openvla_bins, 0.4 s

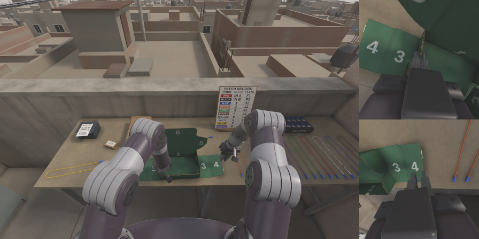R 253 226 859, -17 71 68, 98 9 16, 15. L -104 259 885, -12 25 96, 96 -20 18, 3. Base. Camera 840, 0 -72 -69

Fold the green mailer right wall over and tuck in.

149 138 139 128 119 137 0 128 128 128 128 128 128 0 128 128 128
